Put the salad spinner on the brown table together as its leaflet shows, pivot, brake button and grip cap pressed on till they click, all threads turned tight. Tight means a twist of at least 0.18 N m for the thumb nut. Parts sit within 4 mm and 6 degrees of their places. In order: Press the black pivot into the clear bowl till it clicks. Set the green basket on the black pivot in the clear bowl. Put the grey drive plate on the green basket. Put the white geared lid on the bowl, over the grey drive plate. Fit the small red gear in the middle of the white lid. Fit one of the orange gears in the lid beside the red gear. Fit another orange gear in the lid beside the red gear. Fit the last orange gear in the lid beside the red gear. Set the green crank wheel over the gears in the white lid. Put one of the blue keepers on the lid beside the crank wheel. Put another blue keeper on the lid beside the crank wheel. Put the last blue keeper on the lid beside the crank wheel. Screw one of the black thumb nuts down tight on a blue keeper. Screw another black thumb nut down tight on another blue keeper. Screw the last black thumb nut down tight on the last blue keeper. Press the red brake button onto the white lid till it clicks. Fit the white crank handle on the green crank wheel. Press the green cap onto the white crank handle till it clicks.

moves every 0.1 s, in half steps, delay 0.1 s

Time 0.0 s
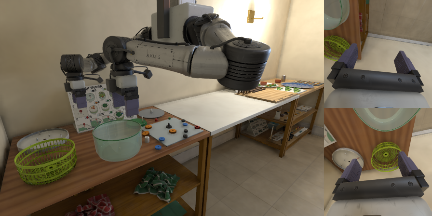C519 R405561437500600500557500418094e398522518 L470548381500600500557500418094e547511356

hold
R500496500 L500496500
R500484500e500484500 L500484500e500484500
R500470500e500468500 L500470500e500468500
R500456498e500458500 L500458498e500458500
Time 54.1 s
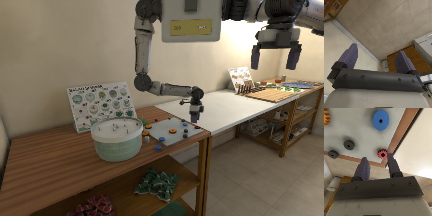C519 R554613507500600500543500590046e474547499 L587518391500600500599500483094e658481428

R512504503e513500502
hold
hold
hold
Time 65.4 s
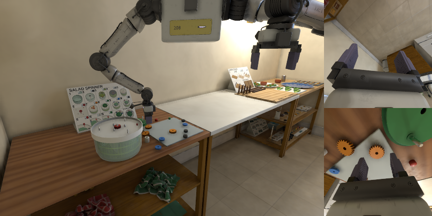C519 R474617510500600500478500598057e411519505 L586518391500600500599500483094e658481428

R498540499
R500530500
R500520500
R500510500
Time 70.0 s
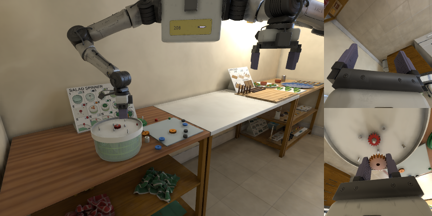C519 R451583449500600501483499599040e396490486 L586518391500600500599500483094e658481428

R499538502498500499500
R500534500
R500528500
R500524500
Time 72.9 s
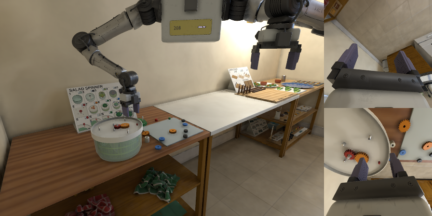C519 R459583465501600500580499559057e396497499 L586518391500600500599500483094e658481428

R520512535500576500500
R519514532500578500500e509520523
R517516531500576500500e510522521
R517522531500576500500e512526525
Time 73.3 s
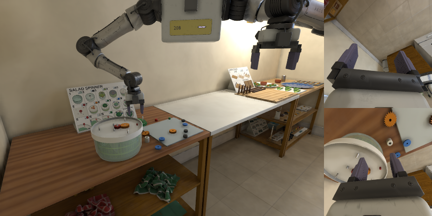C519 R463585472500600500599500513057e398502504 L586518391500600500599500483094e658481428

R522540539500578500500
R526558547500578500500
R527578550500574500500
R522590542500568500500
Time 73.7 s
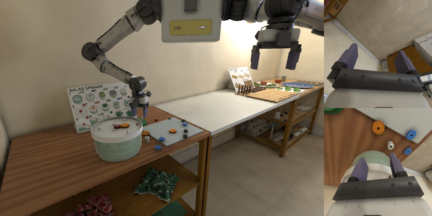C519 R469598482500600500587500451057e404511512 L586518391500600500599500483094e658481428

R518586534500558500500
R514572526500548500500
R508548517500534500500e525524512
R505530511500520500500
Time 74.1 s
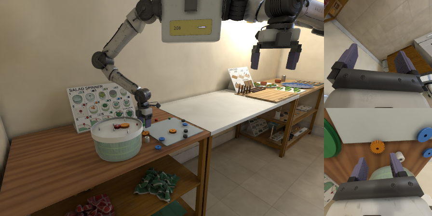C519 R472614488500600500564500423057e412520518 L587518391500600500599500483094e658481428

R503514502500510500500
hold
hold
hold
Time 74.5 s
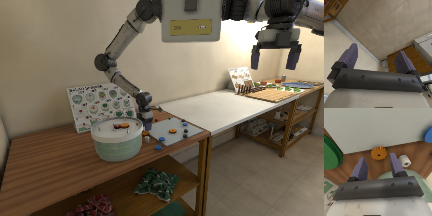C519 R472615488500600500560500420057e413521518 L586518391500600500599500483094e658481428

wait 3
R499506497504500493500
R499514494510498485500
R498522496513498480500
R500526500516500480500
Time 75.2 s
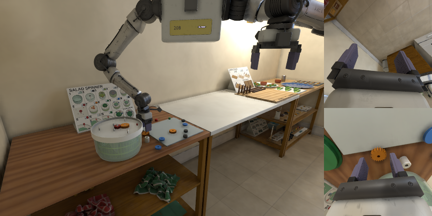C519 R472618487507600505561500421057e413521515 L586518391500600500599500483094e658481428

R502526501514500483500
R503524499510500485500
R503522499
R502518501
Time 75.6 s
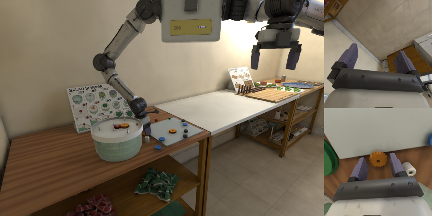C519 R472623488519597514561500420057e414522512 L586518391500600500599500483094e658481428

R502510501
hold
hold
R500500500500500500460
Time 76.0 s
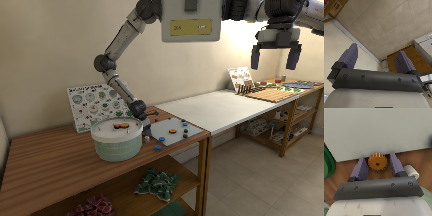C519 R473625488519597514561500420057e415523512 L586518391500600500599500483094e658481428

R500500500500500500460
R499500502500500500460
hold
R500500500500500500460
R500500500500500500460
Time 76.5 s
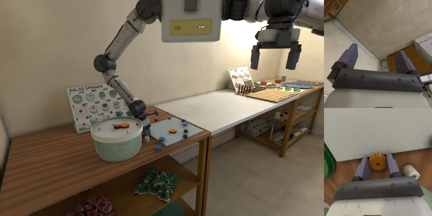C519 R473625488519597514561500420039e415522512 L586518391500600500599500483094e658481428

R500500500500500500490
R500500500500500500490
R500500500500500500490
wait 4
R500476500
R500448500
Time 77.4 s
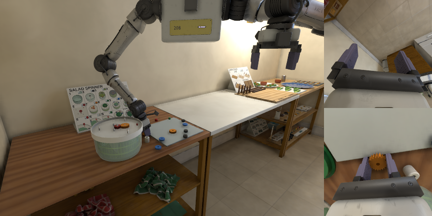C519 R473623488520597514561499420039e414522512 L587518391500600500599500483094e658481428

R497424501
R500406500e457454502
R501396498
R499394497
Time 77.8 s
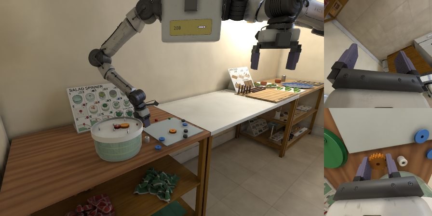C519 R472601488519597514561499421039e405512514 L586518391500600500599500483094e658481428

R496396492500498500500
R487404479500496500500
R469434450495484504500
R452464424491472506500
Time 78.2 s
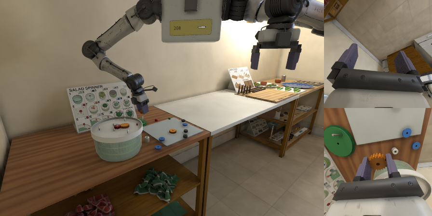C519 R468584481516598513567499426039e398502513 L586518391500600500599500483094e658481428

R445484410490466508500
R440490406490468508500
R442492407490468508500e494482459
R441492409489468509500
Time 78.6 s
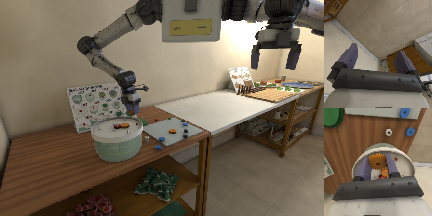C519 R457582463509599509582498442039e396498505 L586518391500600500599500483094e658481428

R442494407487468508500
R444494411488470507500
R452494421491474506500
R460494434493478507500
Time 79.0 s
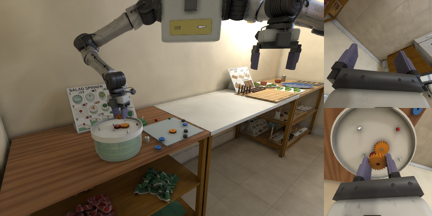C519 R445581444503600503593499462039e396497498 L586518391500600500599500483094e658481428

R472496456494484505500
R484498474496490502500
R493498488
R498500496
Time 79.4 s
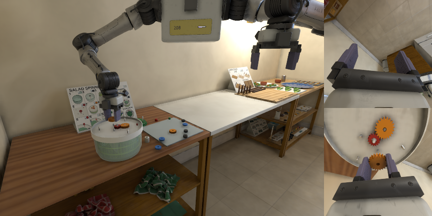C519 R441580437500600500595500470039e397496495 L586518391500600500599500483094e658481428

hold
hold
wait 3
R502518501500504500500
R502536501499508502500
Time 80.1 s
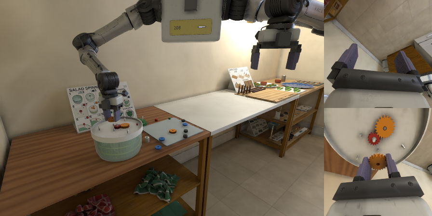C519 R440581437500600500595500469039e397497495 L586518391500600500599500483094e658481428

R502544501
R498540499500502500500
R498534499
R500528500
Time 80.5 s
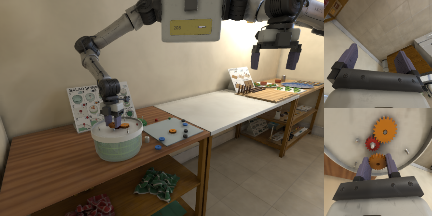C519 R441590437500600500594500466039e400502494 L586518391500600500599500483094e658481428

R500522500
R500518500
R500512500e502502494
hold
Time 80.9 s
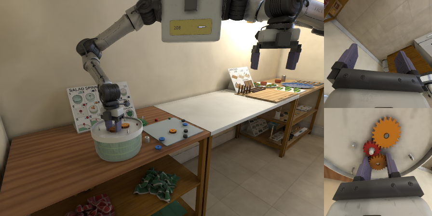C519 R441594438500600500594500467039e401503494 L586518391500600500599500483094e658481428

hold
hold
R500502500500500500511
hold
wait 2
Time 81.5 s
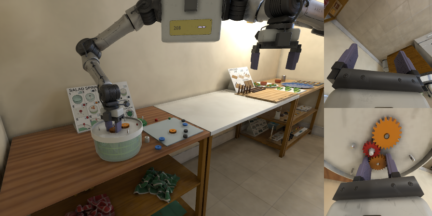C519 R441594437500600500594499467039e401503493 L586518391500600500599500483094e658481428

hold
hold
hold
hold
R502476501
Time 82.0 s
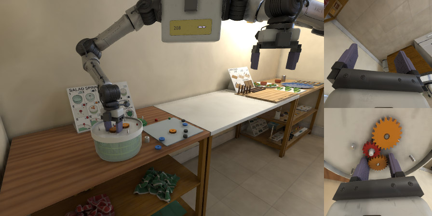C519 R441594437500600500594500467050e401503493 L586518391500600500599500483094e658481428

R505454506500500500507
R524450521
R552460540
R575480556
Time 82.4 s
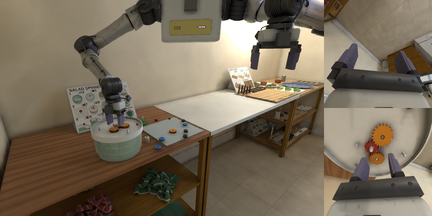C519 R446585442500600500594500467056e398500496 L586518391500600500599500483094e658481428

R584500562500498500500
R584510565
R584512565
R583512563e529542503
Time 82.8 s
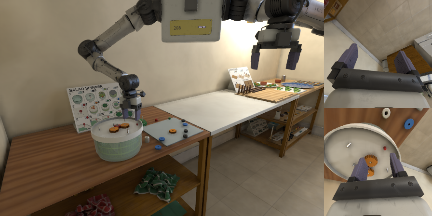C519 R467586458500600499595500467057e402507499 L586518391500600500599500483094e658481428

R583516563e535546502
R582524561500498500500e542552506
R581532562e548556511
R578540560e553558512
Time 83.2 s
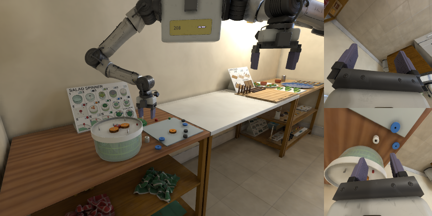C519 R482590469500600499595500468057e411518500 L586518391500600500599500483094e658481428

R576546559
R574550555500498500500
R572554554
R571554553
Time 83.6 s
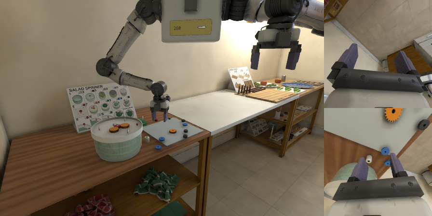C519 R498601481500600499595500469057e424530504 L586518391500600500599500483094e658481428

R569552554
R561546549e558534515
R549538538
R532526524500498500500
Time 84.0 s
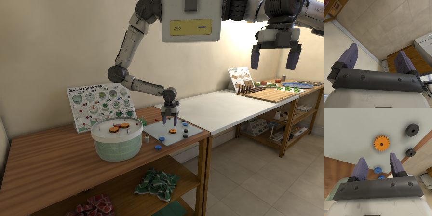C519 R512612492500600499595500469057e436538508 L587518391500600500599500483094e658481428

R520516516
R510508507
R502502501
hold
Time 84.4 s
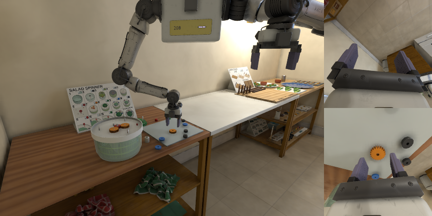C519 R514614494500600500595500470057e439539509 L586518391500600500599500483094e658481428

hold
hold
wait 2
R499518497
R498534496
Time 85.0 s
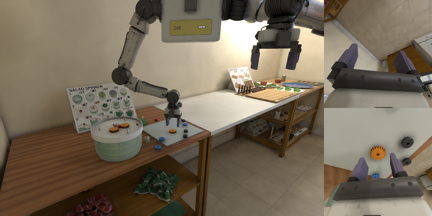C519 R514615494500600500595500470057e439539509 L586518391500600500599500483094e658481428

R498540499
R500538500
R500530500
R500520500
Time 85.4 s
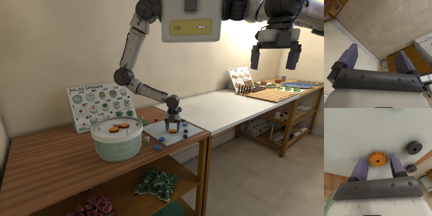C519 R514623493500600500595500470057e442541509 L587518391500600500599500483094e658481428

hold
hold
R500500500501500498460
R500500500500500500460
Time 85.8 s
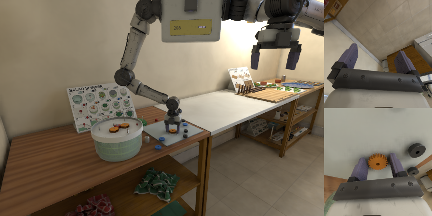C519 R514624493500600500595500470057e443541509 L586518391500600500599500483094e658481428

R500500500500500500460
hold
R500500500500500500460
R500500500500500500460
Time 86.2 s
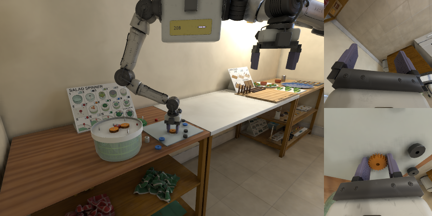C519 R514624493500600500595500470040e443541509 L586518391500600500599500483094e658481428

R500500500500500500490
R500500500500500500490
R500500500500500500490
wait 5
R498476499e487494494
R492452497e474488492
R475434488500492500500
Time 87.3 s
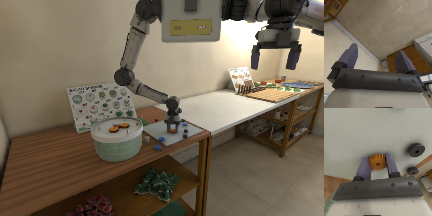C519 R514619493500600500595500470039e440540508 L587518391500600500599500483094e658481428

R457424478502482501500
R444420469502476501500
R437424464499474502500
R431430463499474502500e428446468
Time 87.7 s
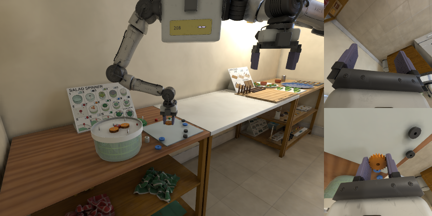C519 R503602487500600500599500485039e426532504 L586518391500600500599500483094e658481428

R427434462500474500500e428438468
R422442459500470500500e427432472
R417452458500468500500
R414462456502466501500
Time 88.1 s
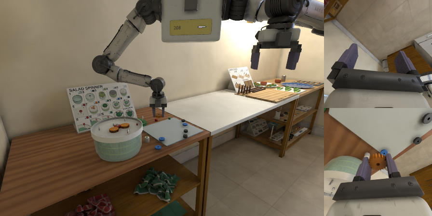C519 R488591480500600500600500504039e411518498 L586518391500600500599500483094e658481428

R410470451502462501500
R408480450500462500500
R407484451500464500500
R408486454500464500500
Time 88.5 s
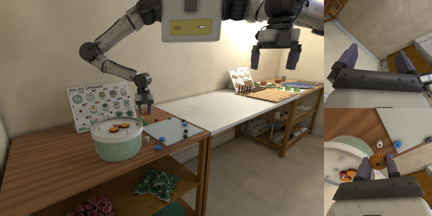C519 R469585470500600500595500531039e399502497 L586518391500600500599500483094e658481428

R407486451500462500500
R409488453500462500500
R411488454500464500500
R423488460499470502500
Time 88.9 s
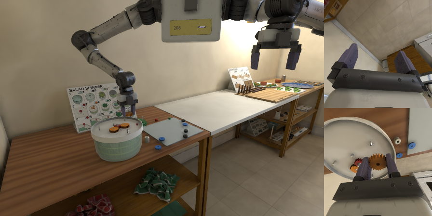C519 R447582458500600501581499559039e393489498 L586518391500600500599500483094e658481428

R438490467499476502500
R457494478500482500500e492476497
R473496486500488500500
R488496492
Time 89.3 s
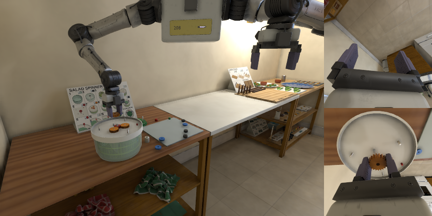C519 R437580453500600500572500570039e391484498 L586518391500600500599500483094e658481428

R497500498
R500500500
hold
hold
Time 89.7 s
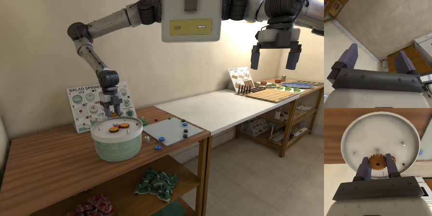C519 R436580453500600500571500570039e391484498 L586518391500600500599500483094e658481428

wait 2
R498520499500496500500
R498538499500494500500
R501542498
R500538500
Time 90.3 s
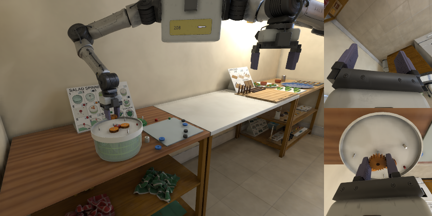C519 R436586452500600500569500572039e392487496 L587518391500600500599500483094e658481428

R499534502
R500530500
R500524500
R500518500
